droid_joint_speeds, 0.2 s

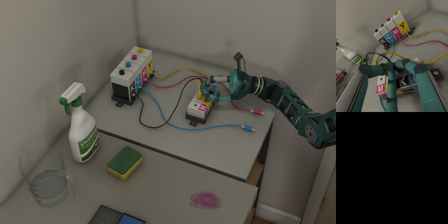R joints 16 23 58 114 -78 54, 641 67 935, 70 65 -28, 5 -44 -90, 6, tips 0 -7 149, 15 9 153, -9 5 151. Torso joints 675. Base. Camera -271 784 1960, 60 -38 -70, -55 -84 -2

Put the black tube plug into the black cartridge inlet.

[-0.04, -0.13, 0.76, -0.67, 0.40, 0.82, 0.91, 0.000, -0.080, 0.025, 0.090, 0.050, 0.040, -0.086, 0.050, 0.036, 0.000, 0.000, 0.000, 0.00]
